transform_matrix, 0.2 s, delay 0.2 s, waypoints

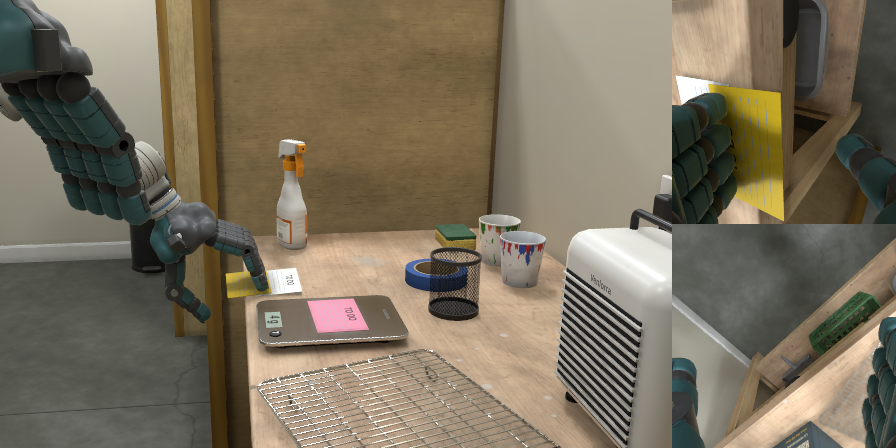R 609 36 301, 0 0 -100, 0 100 0, 156, tips 0 -96 181, 43 93 184, 14 93 184, -14 93 184, -43 93 184. L 296 587 -6, 38 39 -84, -58 -61 -54, 96, tips 0 62 180, 43 -60 184, 14 -60 184, -14 -60 184, -43 -60 184. Camera 1202 -290 463, -58 77 -27, 80 60 0
right matrix: -1.000 0.002 -0.003 0.609 0.002 1.000 -0.002 0.036 0.003 -0.002 -1.000 0.301; gripper: 0.156; thumb: 0.000 -0.096 0.181; index: 0.043 0.093 0.184; middle: 0.014 0.093 0.184; ring: -0.014 0.093 0.184; little: -0.043 0.093 0.184
left matrix: 0.724 -0.578 0.377 0.296 -0.690 -0.608 0.392 0.587 0.002 -0.544 -0.839 -0.006; gripper: 0.096; thumb: 0.000 0.062 0.180; index: 0.043 -0.060 0.184; middle: 0.014 -0.060 0.184; ring: -0.014 -0.060 0.184; little: -0.043 -0.060 0.184

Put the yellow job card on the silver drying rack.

right matrix: -1.000 0.002 -0.001 0.609 0.002 1.000 -0.001 0.036 0.001 -0.001 -1.000 0.301
left matrix: 0.729 -0.547 0.411 0.299 -0.684 -0.587 0.432 0.590 0.005 -0.597 -0.803 -0.007; gripper: 0.090; thumb: 0.000 0.058 0.180; index: 0.043 -0.057 0.184; middle: 0.014 -0.057 0.184; ring: -0.014 -0.057 0.184; little: -0.043 -0.057 0.184
